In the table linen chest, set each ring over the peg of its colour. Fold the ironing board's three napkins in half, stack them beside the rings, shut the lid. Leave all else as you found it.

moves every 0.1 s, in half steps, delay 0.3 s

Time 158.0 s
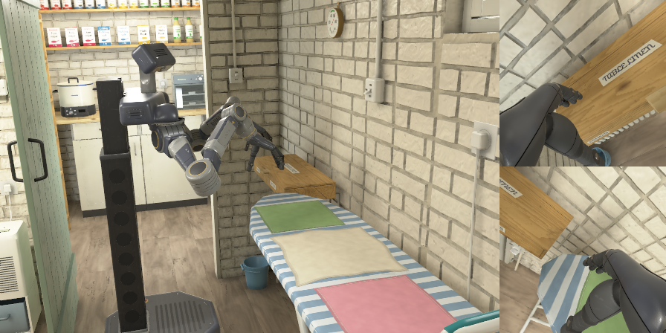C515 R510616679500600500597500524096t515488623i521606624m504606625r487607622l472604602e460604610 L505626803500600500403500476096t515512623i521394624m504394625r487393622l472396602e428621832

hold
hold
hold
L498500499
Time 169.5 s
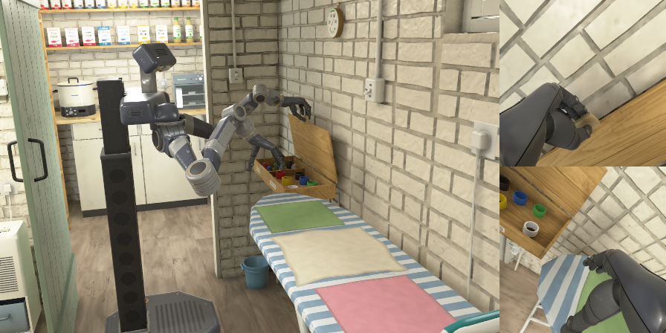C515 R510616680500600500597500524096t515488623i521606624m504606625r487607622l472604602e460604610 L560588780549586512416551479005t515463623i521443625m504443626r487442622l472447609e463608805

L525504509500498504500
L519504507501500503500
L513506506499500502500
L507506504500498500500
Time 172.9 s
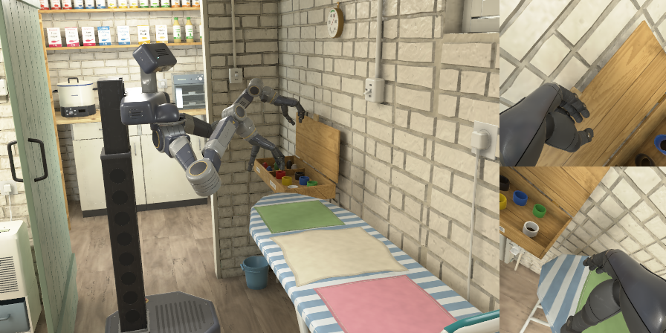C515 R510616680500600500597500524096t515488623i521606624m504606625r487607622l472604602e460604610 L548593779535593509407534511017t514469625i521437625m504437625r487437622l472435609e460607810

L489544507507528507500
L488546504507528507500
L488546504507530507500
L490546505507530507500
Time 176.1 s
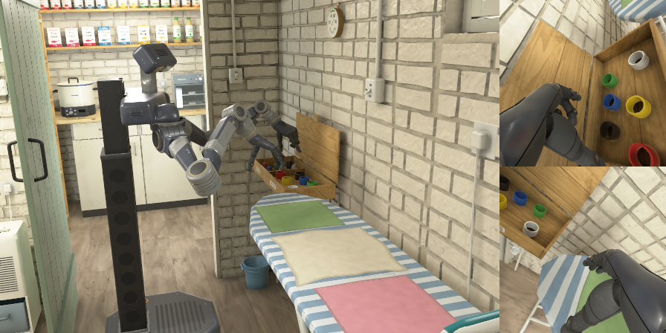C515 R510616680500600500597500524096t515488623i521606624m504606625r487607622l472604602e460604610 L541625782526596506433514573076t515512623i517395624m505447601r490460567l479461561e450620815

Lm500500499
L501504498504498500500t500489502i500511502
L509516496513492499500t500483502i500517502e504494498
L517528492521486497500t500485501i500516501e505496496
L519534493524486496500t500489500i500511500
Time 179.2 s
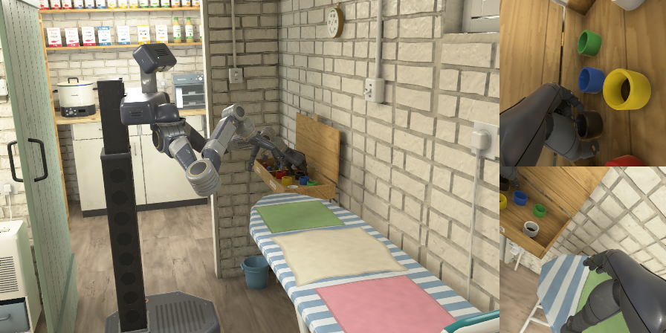C515 R510616680500600500597500524096t515488623i521606624m504606625r487607622l472604602e460604610 L552654782530587540419500559035t515488625i515419626m506456574r490460566l479461560e448628808

Lt500496500i500506500
Lt499500500i500501500
Lt500496499i501505499m500500499r500500499
Lt500491498i501509498m500500497r500500497l500500498
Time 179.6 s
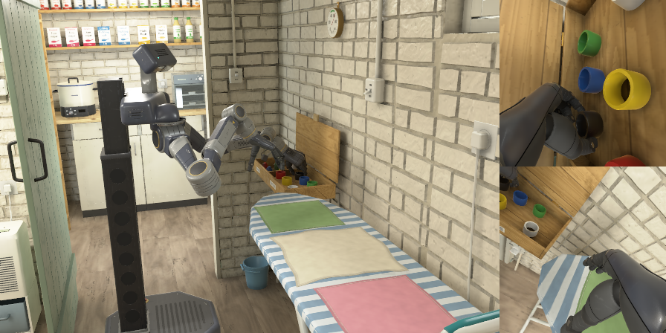C515 R510616680500600500597500524096t515488623i521606624m504606625r487607622l472604602e460604610 L552654782530587540419500559028t515483625i515425626m506456574r490460566l479461560e448628808

Lt501487498i501512498l501500497
Lm500500497r500500497
Li501512498m500500497r500500497l501499497
Lm500500497r500500497
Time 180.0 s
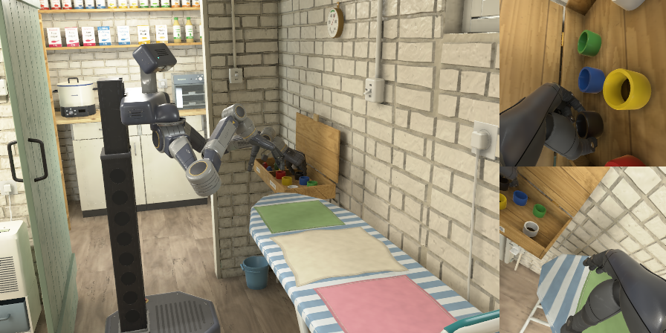C515 R510616680500600500597500524096t515488623i521606624m504606625r487607622l472604602e460604610 L552654782530587540419500559026t515483624i515427625m506456572r490460565l479461559e448628808

Lt501488498m500500497r500500497l500500498
Lm500500497r500500497l500500498
L497494501
L497472501m500500497r500499497l500499498
L498448503
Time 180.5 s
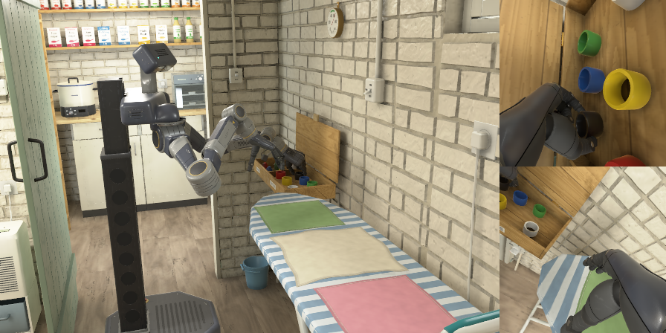C515 R510616680500600500597500524096t515488623i521606624m504606625r487607622l472604602e460604610 L552654782530587540419500559026t515482624i515427625m506456568r490460561l479460555e448628808

L495438511
L492440524m500499498r500499499l500499498e509472520
L489456536
L488474546
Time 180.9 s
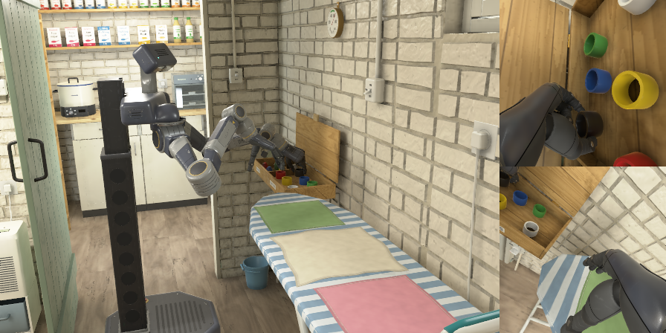C515 R510616680500600500597500524096t515488623i521606624m504606625r487607622l472604602e460604610 L552648783530587540419500559026t515482624i515427625m506456565r490459557l479459552e450626809

L486486553r499499499
L488494556
L489498559
L487498563
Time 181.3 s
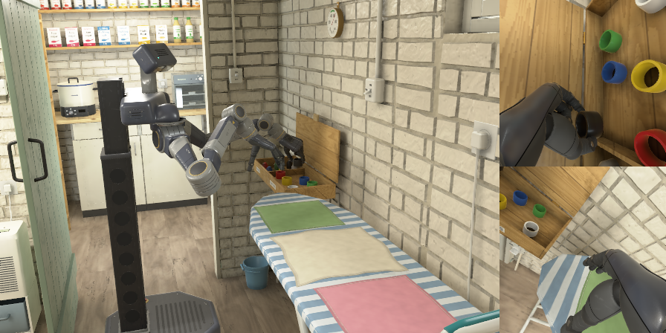C515 R510616680500600500597500524096t515488623i521606624m504606625r487607622l472604602e460604610 L550639790530586541419500559026t515482624i515427625m506455563r490458557l478458551e449623814

L488498565
L489498566
L489498566e483492523
L490498565
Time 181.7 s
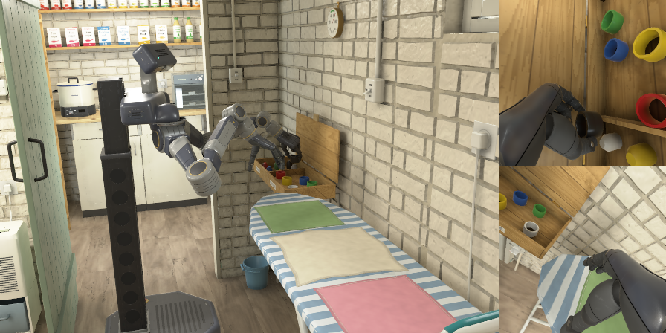C515 R510616680500600500597500524096t515488623i521606624m504606625r487607622l472604602e460604610 L548638803530587540419500559026t515482624i515427625m506455563r490458556l478458551e445623818

L490502562
L489506559
L490514557
L492522551
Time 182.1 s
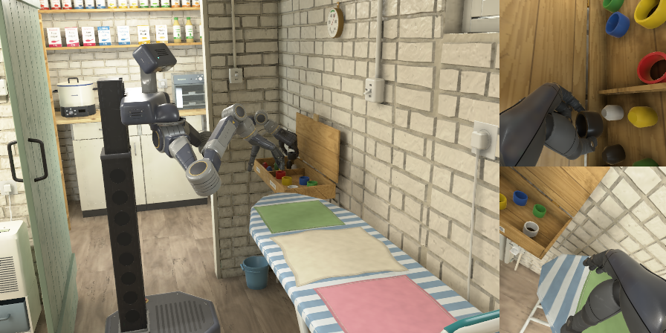C515 R510616680500600500597500524096t515488623i521606624m504606625r487607622l472604602e460604610 L546638817530587540419500559026t515482624i515427625m506455563r490458556l478458551e441622823

L493516531
hold
hold
L498498499
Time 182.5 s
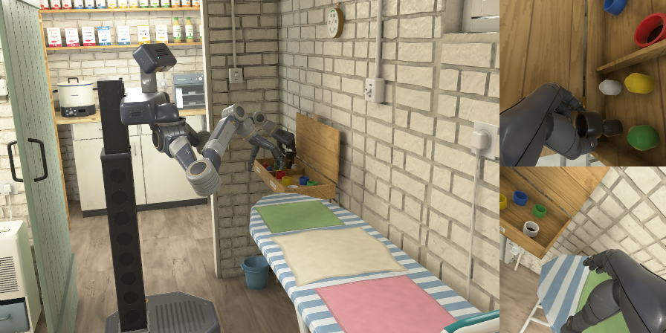C515 R510616680500600500597500524096t515488623i521606624m504606625r487607622l472604602e460604610 L544641830530587540419500559026t515482624i515427625m506455563r490458556l478458551e438623825

hold
L498502499
L501508498
L501510498
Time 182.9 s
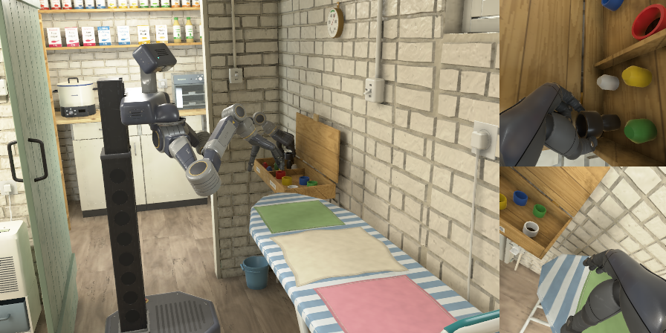C515 R510616680500600500597500524096t515488623i521606624m504606625r487607622l472604602e460604610 L544642831530587540419500559026t515482624i515427625m506455563r490458556l478458551e437623825

L498510499
L498510499
L498510499
L498510499
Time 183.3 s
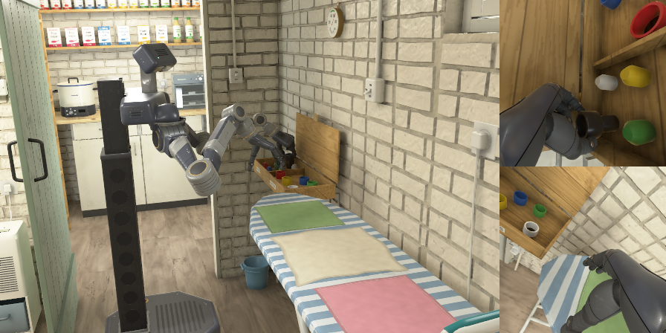C515 R510616680500600500597500524096t515488623i521606624m504606625r487607622l472604602e460604610 L544644831530587540419500559026t515482624i515427625m506455563r490458556l478458551e437624825

L497510501
L497510501
L497510501
L498510499
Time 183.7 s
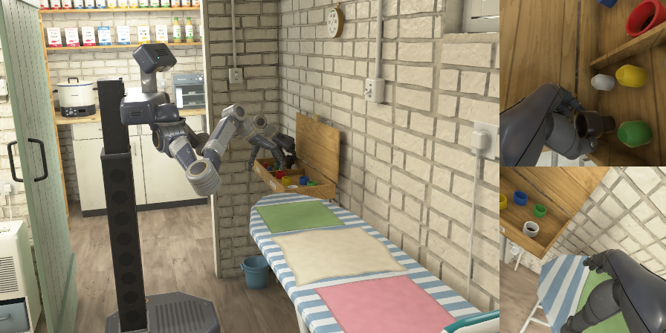C515 R510616680500600500597500524096t515488623i521606624m504606625r487607622l472604602e460604610 L544646831530587540419500559026t515482624i515427625m506455563r490458556l478458551e437625824

L498510499
L498510499
L497510501
L497508501
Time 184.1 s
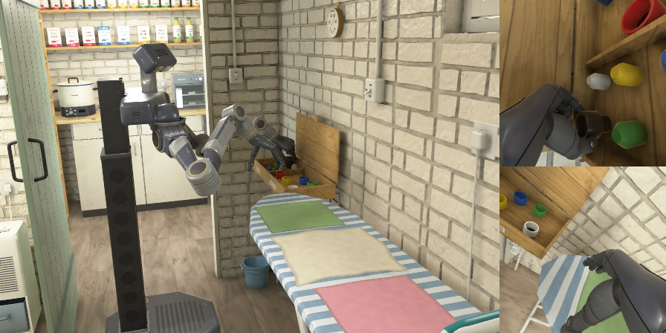C515 R510616680500600500597500524096t515488623i521606624m504606625r487607622l472604602e460604610 L544649831530587540419500559026t515482624i515427625m506455563r490458556l478458551e436626824

L497508501
L498510499
L498510499
L498506499
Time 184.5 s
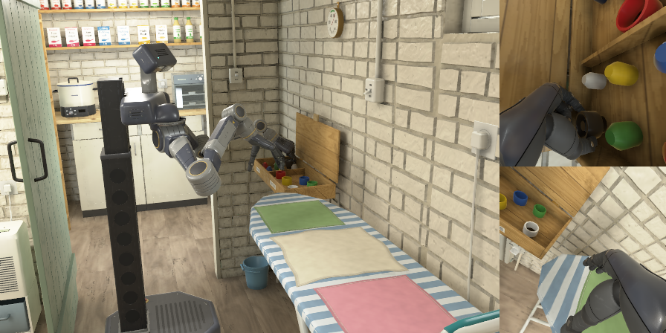C515 R510616680500600500597500524096t515488623i521606624m504606625r487607622l472604602e460604610 L544651831530587540419500559026t515482624i515427625m506455563r490458556l478458551e436627823

hold
L498500499
hold
hold
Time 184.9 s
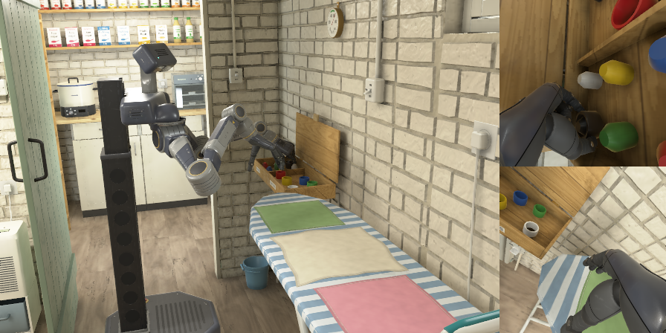C515 R510616680500600500597500524096t515488623i521606624m504606625r487607622l472604602e460604610 L544653831530587540419500559026t515482624i515427625m506455563r490458556l478458551e436628822

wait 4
Lt501494499i501506499
Lt500499500i500501500
Lt500501500i500498500
Lt500503500i500497500
Lt500504500i500496500
hold
Lt500501500i500497500m500501504r500502502l500501501
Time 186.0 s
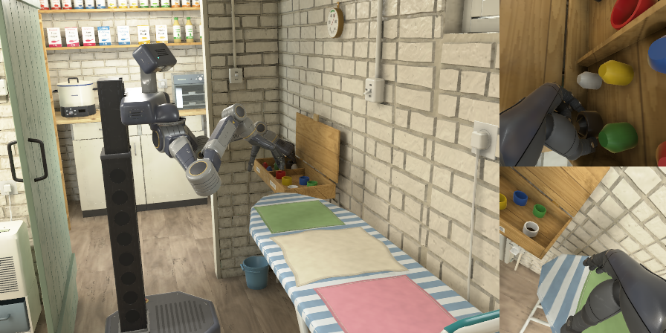C515 R510616680500600500597500524096t515488623i521606624m504606625r487607622l472604602e460604610 L544654831530587540419500559028t515483624i515426626m506455563r490458556l478458551e436628822

L498488499t500499500m500500506r500502506l501502505
L498470499m500500506r500501505l500501504
L498458499m500500506r500500503l500500504e507480511
L497456498m500501505r500500502l500501504e506478513
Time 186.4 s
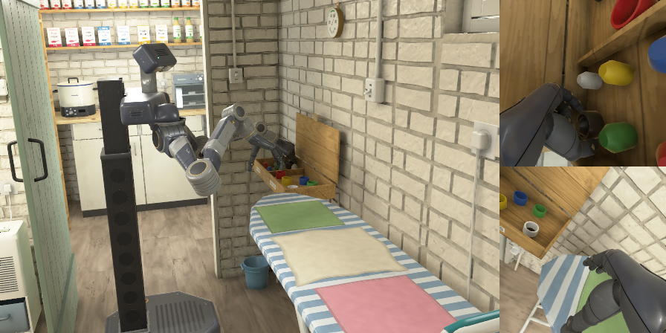C515 R510616680500600500597500524096t515488623i521606624m504606625r487607622l472604602e460604610 L544654831530587540419500559033t515487624i515422626m506456564r490458556l478459551e436628822

L493458496r500500502l501501504
L491460492m500500502r500500502l501501503
L492468490r500500502
Lr500500502
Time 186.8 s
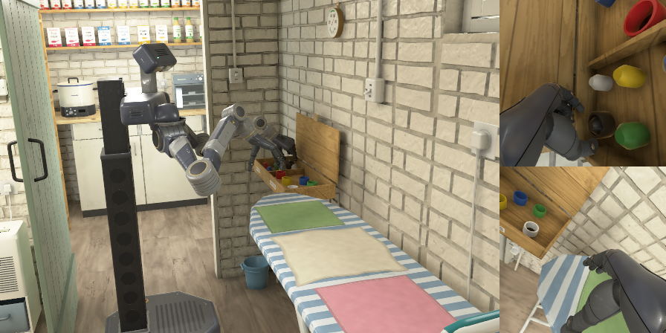C515 R510616680500600500597500524096t515488623i521606624m504606625r487607622l472604602e460604610 L544647830530586540419500559033t515486624i515421625m506456571r490460561l478460556e437625824

Lr500500502
Lr500500502
hold
L497498479498502499500t499503500i500497500
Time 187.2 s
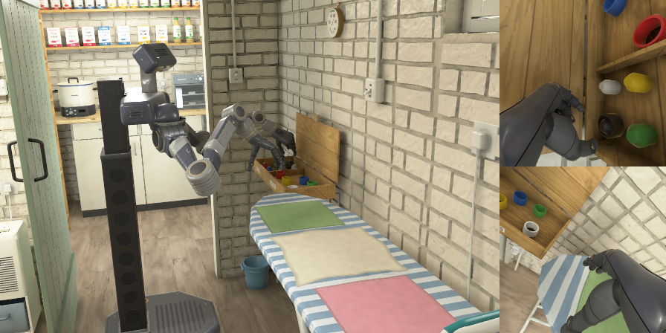C515 R510616680500600500597500524096t515488623i521606624m504606625r487607622l472604602e460604610 L543640829530586540419500559032t515486624i515421625m506456574r490460564l479461559e437623825

L496496439496504500500
L494494411494506501500t500503500i500497500
L494494404494506501500
L494496407494506501500
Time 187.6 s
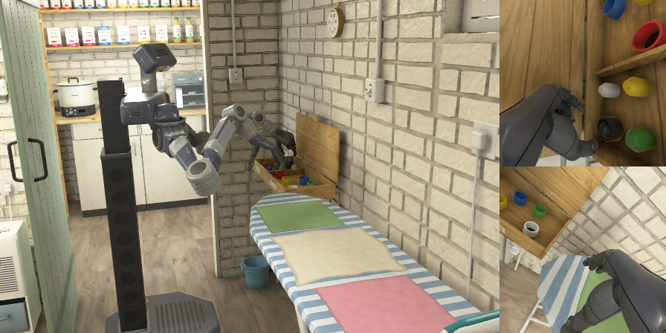C515 R510616680500600500597500524096t515488623i521606624m504606625r487607622l472604602e460604610 L543640827530587540420501559033t515486624i515420625m506456574r490460566l479461559e437623825

L495496410494506501500e515504483
L493498413494506501500
L494498416493506500500
L494498416493506500500
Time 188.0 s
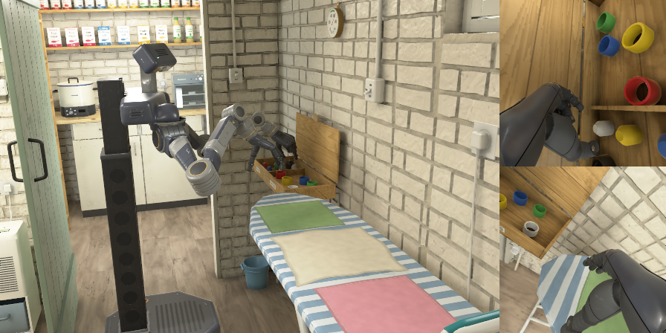C515 R510616680500600500597500524096t515488623i521606624m504606625r487607622l472604602e460604610 L542639804531589534423503563037t515489624i515417625m506456574r490460566l479461559e440626821

L495496417496506500500
L496496420496506500500
L495498421493508500500
L494498426493508500500
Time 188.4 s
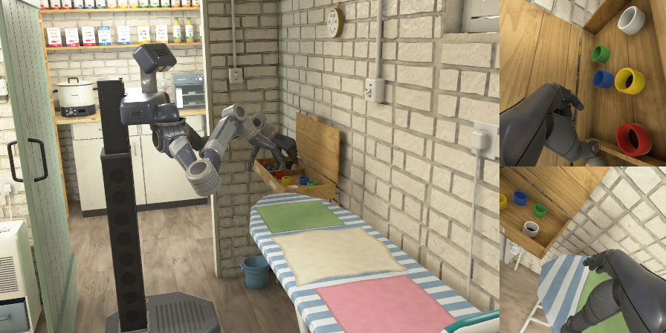C515 R510616680500600500597500524096t515488623i521606624m504606625r487607622l472604602e460604610 L542639785532590529426505567037t515489624i515417625m506456574r490460566l479461559e443627816

L494498426494506501500e520494479
L494498426494506501500
L495498429493506500500
L495498429494506499500
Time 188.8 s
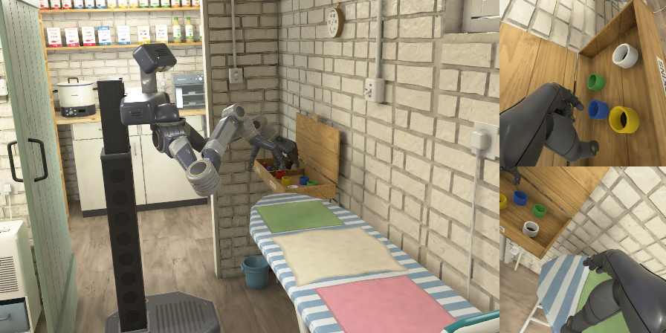C515 R510616680500600500597500524096t515488623i521606624m504606625r487607622l472604602e460604610 L541639767533591523429508570037t515489624i515417625m506456574r490460566l479461559e447628811

L494498430494506499500
L495500433494506501500
L496502434494506501500
L496516434
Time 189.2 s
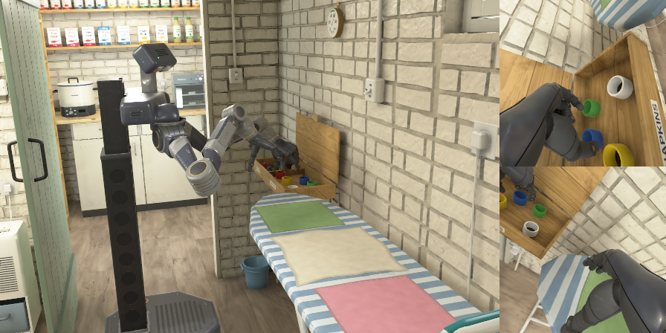C515 R510616680500600500597500524096t515488623i521606624m504606625r487607622l472604602e460604610 L541638750534592518433511573037t515489624i515417625m506456574r490460566l479461559e451627805

L494540437
L495548455
L497536479e494510494
L497526498
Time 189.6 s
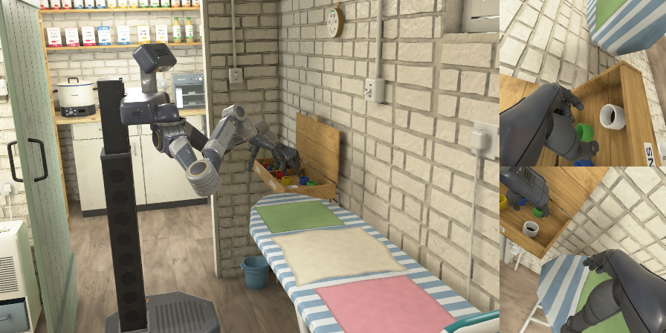C515 R510616679500600500597500524096t515488623i521606624m504606625r487607622l472604602e460604610 L540642735534593514435512575037t515489624i515417625m506456574r490460566l479461559e455627798

L498522503
L498522503
L497522501
L497516501
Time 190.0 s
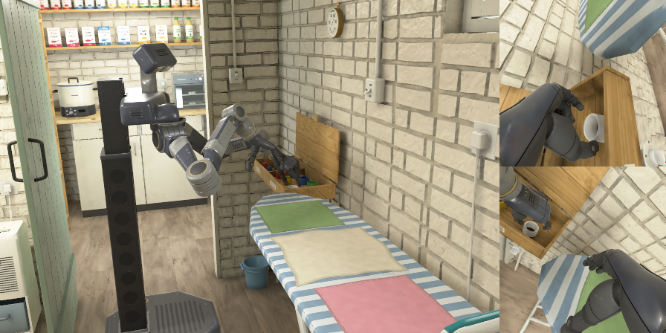C515 R510616680500600500597500524096t515488623i521606624m504606625r487607622l472604602e460604610 L540650731534593514435513575037t515489624i515417625m506456574r490460566l479461559e454630795

hold
L498500503
hold
hold
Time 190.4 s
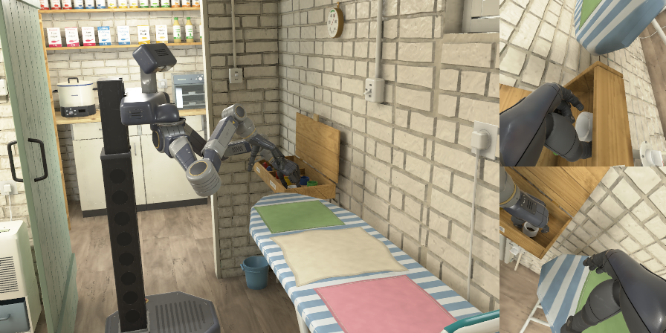C515 R510616679500600500597500524096t515488623i521606624m504606625r487607622l472604602e460604610 L540654731534593514435513575037t515489624i515417625m506456574r490460566l479461559e452632795

hold
Lt500495500i500504500
Lt500494500i500505500
hold
Lt500496500i500505500
Lt500497500i500505500
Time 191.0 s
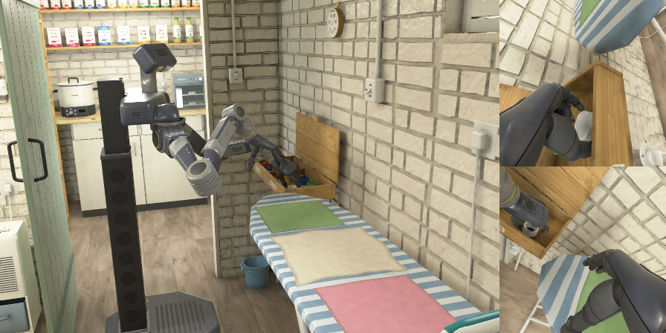C515 R510616679500600500597500524096t515488623i521606624m504606625r487607622l472604602e460604610 L540654731534593514435513575034t515487624i515419626m506456574r490460566l479461559e452632795

Lt500497500i500505500
Lt500499500i500502500
Lt501494499i501506499m500500499r500500499l500500499
Lt501490498i502510498m500500497r500500497l501500497
Lt500489498i501511498
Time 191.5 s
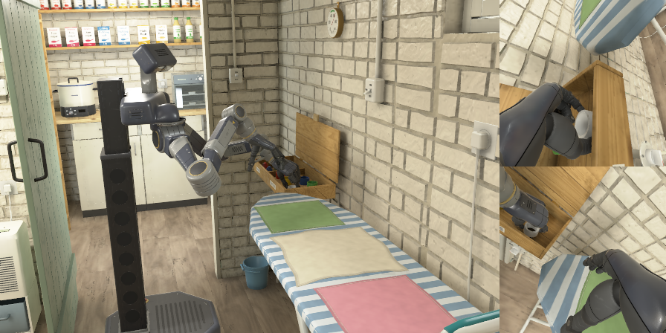C515 R510616679500600500597500524096t515488623i521606624m504606625r487607622l472604602e460604610 L540654731534593514435513575028t515483625i515424626m506456574r490460566l479461559e452632795

Lt500488498i501512498m500500497r500500497
Lm500500497r500500497l501500497
Lm500500497
Lt501488498m500500497r500500497
Lm500500497r500499497l500500498
L497494501
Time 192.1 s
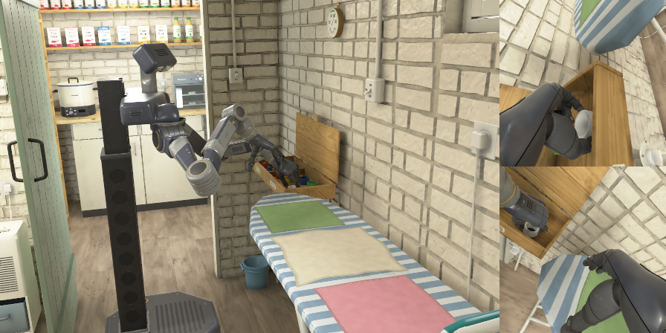C515 R510616679500600500597500524096t515488623i521606624m504606625r487607622l472604602e460604610 L540654731534593514435513575026t515482624i515426625m506456570r490460562l479461556e452632795

L497466501m500500497r500499497l500499498
L499438506
L501432522
L502442542m500499498r500499499l500499499
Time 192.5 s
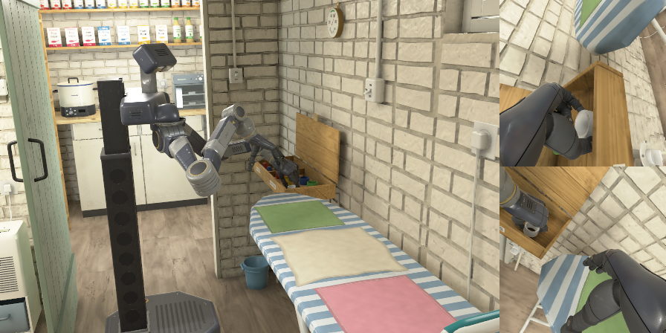C515 R510616679500600500597500524096t515488623i521606624m504606625r487607622l472604602e460604610 L540653731534593514435512575026t515482624i515426625m506456566r490459559l479461553e452632795

L504464554498496499500
L505486560498492499500
L506496565500492500500r499499499l500499500
L507498568502492501500e486498529
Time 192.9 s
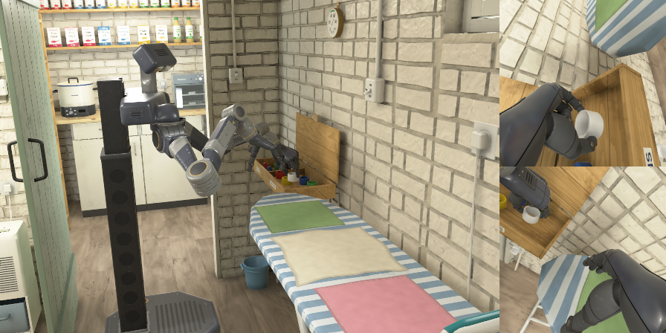C515 R510616679500600500597500524096t515488623i521606624m504606625r487607622l472604602e460604610 L541640737534593514434513574026t515482624i515426625m506455563r490459557l479459551e455627798

L505498571500492500500e485498531
L506498574500492500500
L508496578500492500500
L509498581500490500500
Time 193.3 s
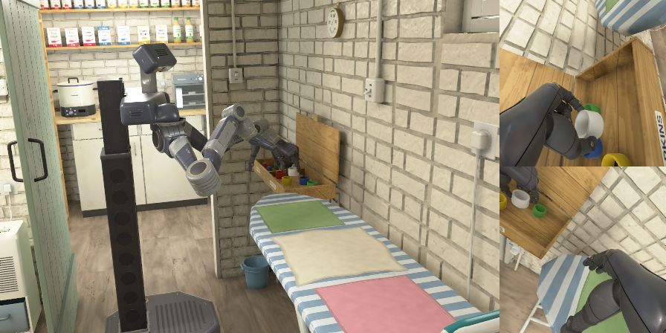C515 R510616679500600500597500524096t515488623i521606624m504606625r487607622l472604602e460604610 L542639752533593516430513570026t515482624i515426625m506455562r490458556l478458551e452627803

L507498582500490500500
L507498582500492500500
L507498582500492500500
L509498584500492500500
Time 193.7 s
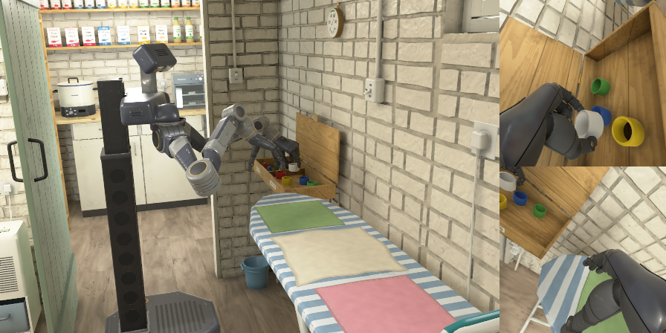C515 R510616680500600500597500524096t515488623i521606624m504606625r487607622l472604602e460604610 L544639769532593518425513565026t515482624i515426625m506455562r490458556l478458551e448628809

L507498582500492500500e490488524
L507498580501492498500
L506498577501492498500
L507500575500492500500
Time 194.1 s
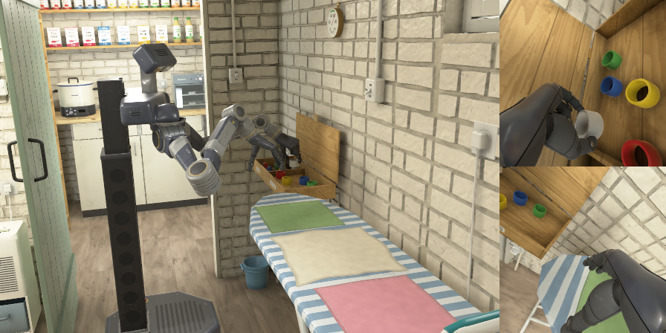C515 R510616680500600500597500524096t515488623i521606624m504606625r487607622l472604602e460604610 L546639788531593520421513561026t515482624i515426625m506455562r490458556l478458551e445627814

L508512571500494500500
L505522564
L500516538
L499504513
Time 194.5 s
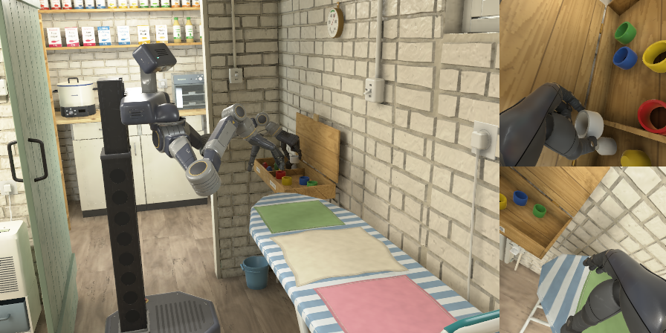C515 R510616680500600500597500524096t515488623i521606624m504606625r487607622l472604602e460604610 L548639805530593521418513556026t515482624i515426625m506455562r490458556l478458551e443625818

hold
hold
hold
hold
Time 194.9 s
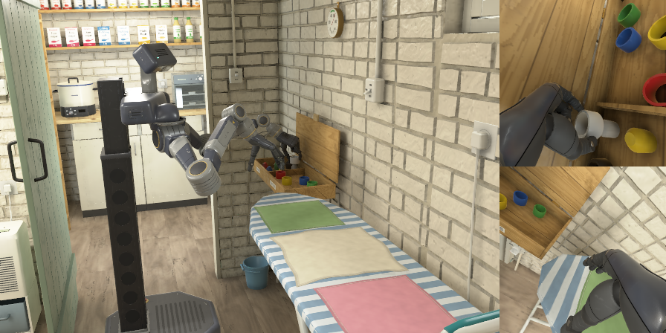C515 R510616680500600500597500524096t515488623i521606624m504606625r487607622l472604602e460604610 L549642812530593522418513555026t515482624i515426625m506455562r490458556l478458551e442625819

L498502499
L498506499
L497510501
L497510501
L497510501
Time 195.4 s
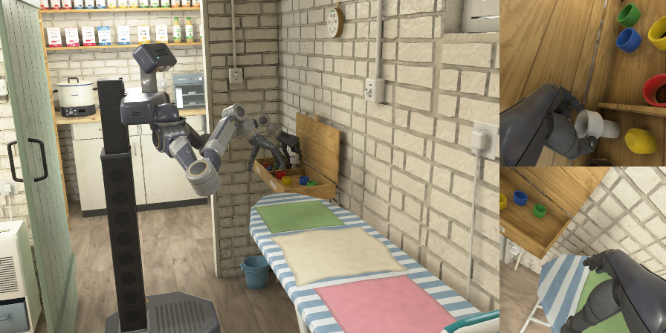C515 R510616680500600500597500524096t515488623i521606624m504606625r487607622l472604602e460604610 L549642812530593522418513555026t515482624i515426625m506455562r490458556l478458551e442625819

L497510501
L497510501
L498510499
L498510499
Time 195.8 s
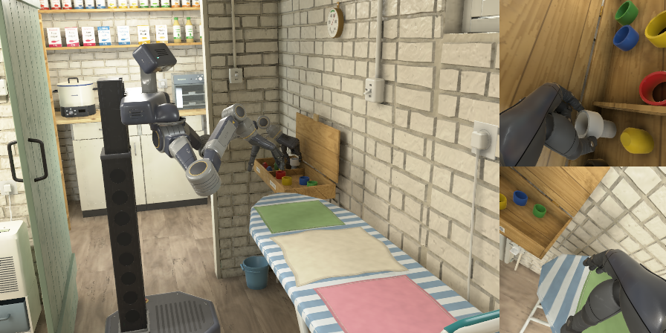C515 R510616680500600500597500524096t515488623i521606624m504606625r487607622l472604602e460604610 L549644812530593522418513555026t515482624i515426625m506455562r490458556l478458551e442626819

L497508501
L497510501
L498510499
L498510499
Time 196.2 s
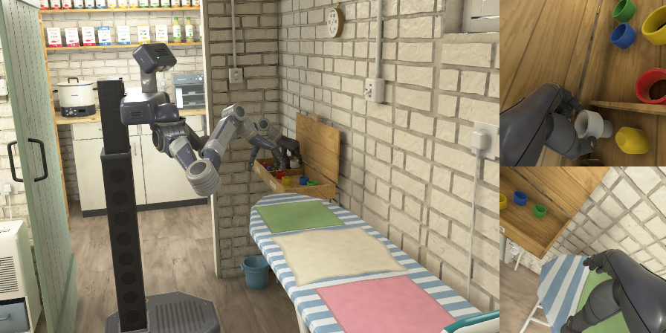C515 R510616680500600500597500524096t515488623i521606624m504606625r487607622l472604602e460604610 L549647812530593522418513555026t515482624i515426625m506455562r490458556l478458551e441627818

L498510499
L497510501
L497510501
L498510499
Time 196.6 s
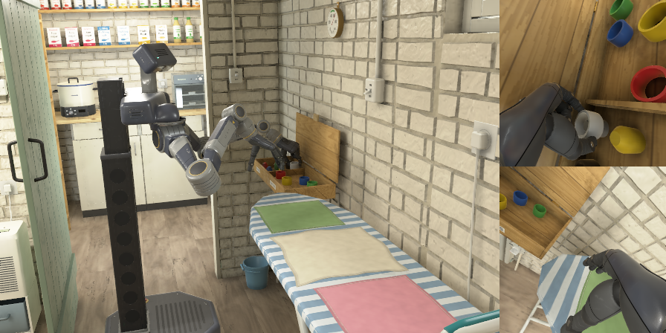C515 R510616680500600500597500524096t515488623i521606624m504606625r487607622l472604602e460604610 L549650812530593522418513555026t515482624i515426625m506455562r490458556l478458551e440628818

L498510499
L497508501
hold
hold
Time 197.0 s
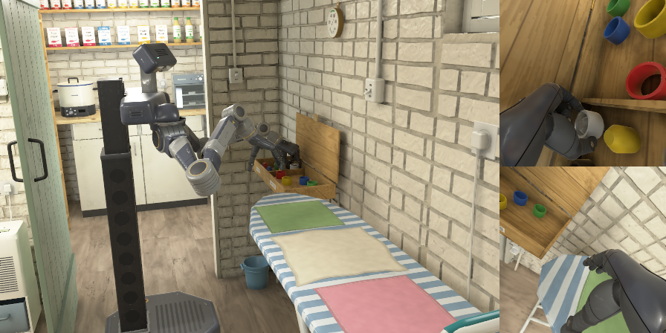C515 R510616680500600500597500524096t515488623i521606624m504606625r487607622l472604602e460604610 L549652812530593522418513555026t515482624i515426625m506455562r490458556l478458551e440629817

hold
Lt501494499i501506499
L498500499t499500500i500501500
Lt500501500i500498500
Lt500502500i500497500
Lt500503500i500497500
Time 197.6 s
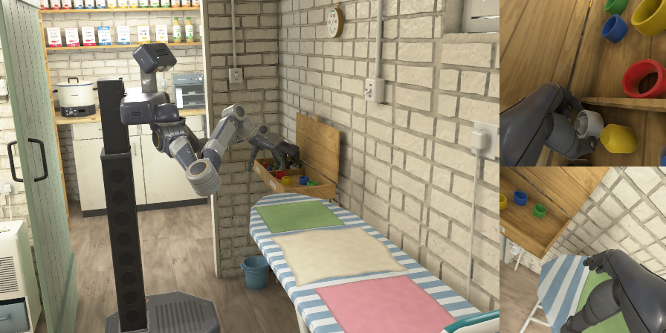C515 R510616680500600500597500524096t515488623i521606624m504606625r487607622l472604602e460604610 L549653812530593522418513555027t516482624i515426625m506455562r490458556l478458551e440630817

Lt500502500
L499494502t500501500i500498500m500501502r500501502l500501501
L499480502m500501506r500501504l500502504
L498466499m500500507l500501503e509480513
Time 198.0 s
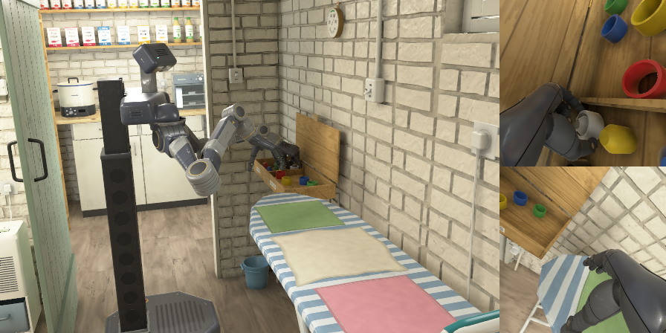C515 R510616680500600500597500524096t515488623i521606624m504606625r487607622l472604602e460604610 L549654811530593522418513555031t515485624i515423625m506455562r490458556l478458551e440630817

L497460498m500500506r500501506l501501505e510478514
L497460498m500500506
L499460494r500501505l500500503
L501462491r500500502l500500502
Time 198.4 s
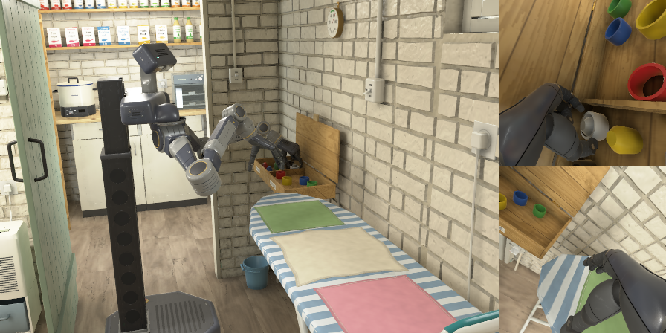C515 R510616680500600500597500524096t515488623i521606624m504606625r487607622l472604602e460604610 L549651812530593522418513555032t515486624i515421625m506456566r490459559l478460553e440628818

L501476494m500500501r500500502
Ll501500501
L497498501l501500501
hold
